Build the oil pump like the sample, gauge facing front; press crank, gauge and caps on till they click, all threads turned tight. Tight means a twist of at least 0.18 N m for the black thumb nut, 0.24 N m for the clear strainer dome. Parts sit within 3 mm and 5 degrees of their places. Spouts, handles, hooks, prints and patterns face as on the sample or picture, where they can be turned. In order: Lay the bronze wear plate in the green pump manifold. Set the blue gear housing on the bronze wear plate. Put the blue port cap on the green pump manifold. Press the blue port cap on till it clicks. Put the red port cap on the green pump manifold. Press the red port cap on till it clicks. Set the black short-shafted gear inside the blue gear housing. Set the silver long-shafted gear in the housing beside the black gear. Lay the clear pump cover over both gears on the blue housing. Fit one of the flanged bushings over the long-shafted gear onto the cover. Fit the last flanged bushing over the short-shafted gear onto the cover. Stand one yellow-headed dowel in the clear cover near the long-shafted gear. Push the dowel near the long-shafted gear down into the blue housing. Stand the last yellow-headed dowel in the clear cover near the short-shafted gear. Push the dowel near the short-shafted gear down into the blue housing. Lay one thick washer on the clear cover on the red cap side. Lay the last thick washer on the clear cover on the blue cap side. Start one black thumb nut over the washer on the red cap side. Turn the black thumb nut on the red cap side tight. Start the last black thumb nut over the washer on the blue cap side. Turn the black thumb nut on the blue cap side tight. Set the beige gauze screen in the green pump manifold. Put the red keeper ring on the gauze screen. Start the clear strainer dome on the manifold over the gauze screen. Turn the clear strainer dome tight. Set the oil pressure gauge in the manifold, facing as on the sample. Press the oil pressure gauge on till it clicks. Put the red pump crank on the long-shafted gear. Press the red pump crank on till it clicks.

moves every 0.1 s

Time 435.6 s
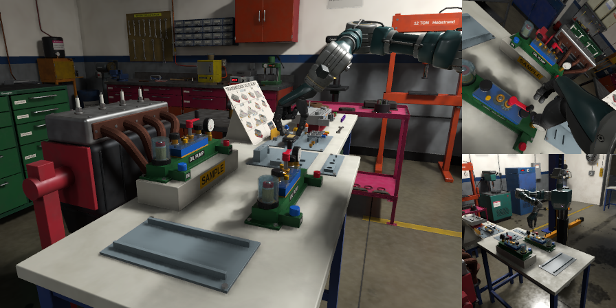C516 R543550486501600500406500534027t515525625i524567626m507567626r491540566l479539559e609485547

Rt500502500i500499500m500499500r499500500
hold
Ri500502500m500501500
hold
R501500499
R501506498e499500499
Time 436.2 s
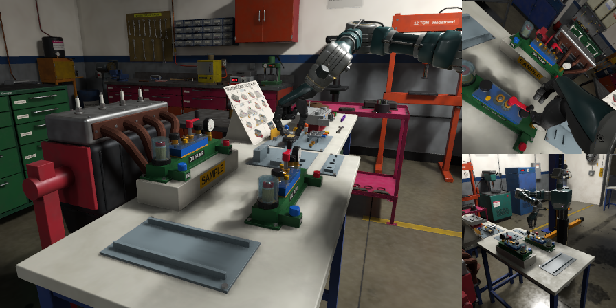C516 R543550486500600500406500534025t515527625i524566625m507566625r490540566l479539559e609485547

R501513498500499500500
R501515498
R501514499
R501510499500500501500
R501505499
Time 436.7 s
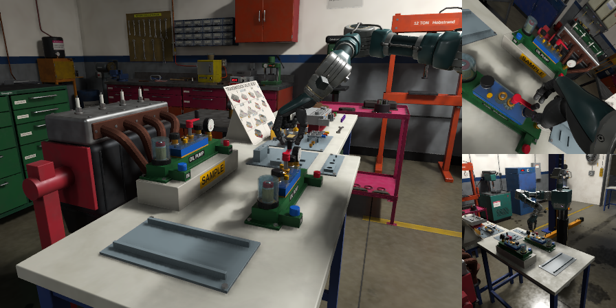C516 R543557486500600500406500533025t515527625i524566625m507566625r490540566l479539559e608487547

R501502499
hold
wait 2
Rt500506500i500495500m500495500
hold
Rt500506500i500494500m500495500
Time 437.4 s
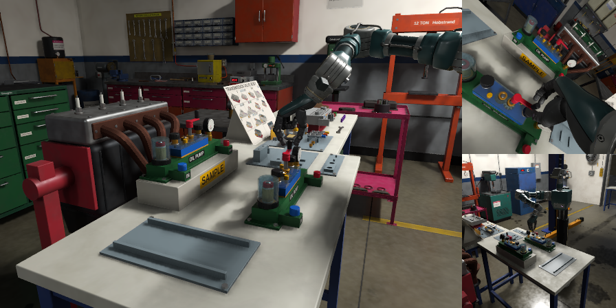C516 R543558486500600500406500533017t515531625i524563626m507563625r490540566l479539559e608488547

Rt500506500i500494500m500495500
Rt500505500i500494500m500495500
Rt500505500i500494500m500495500
Rt500500499i500494500m500499500
Rt500503499i500498499m500498499
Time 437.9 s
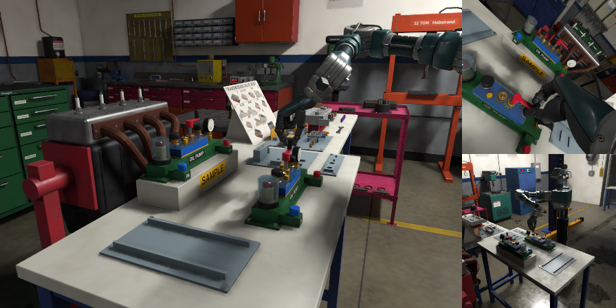C516 R543557486500600500406500533007t515535625i524556626m507558626r490540566l479539559e608488547

Rt500508497i499497498m499496498r500500499l500500499
Ri499499499r500500497l500500497
R502499498t500507498m500497499
R504499497r500500497
R504499497r500501498l501501498
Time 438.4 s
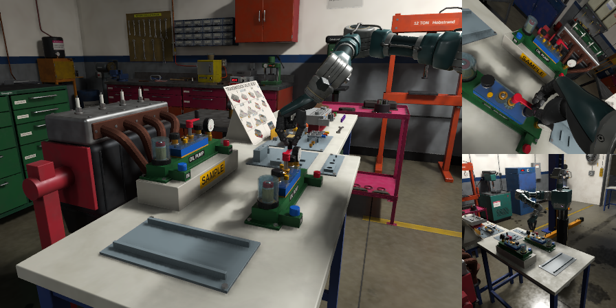C516 R544558486500600500406500533006t515536624i524556626m506558626r490540563l478539557e608488547

R504499497r500501498
hold
hold
R501500499
hold
Ri499497499r500501499l500500499
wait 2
R501499499t500503499i500498499m500498499
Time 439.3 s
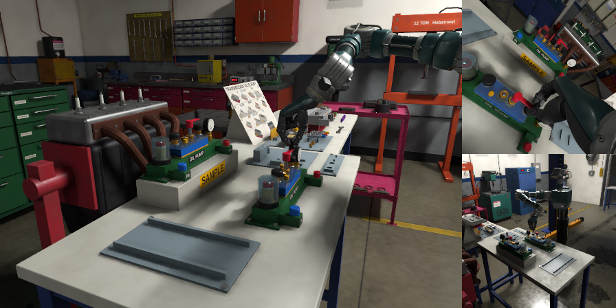C516 R544558485500600500406500533006t516536624i523556626m507558626r490542560l479541554e608488547

Rt501500500i501500500m500499500r500499501l500500501
R501498498t500499500i500501500m500501500
Rt500498500i500502500m500502500
Rt499498500i499503500m500503500
R501497499t499497500i500503500m500503500
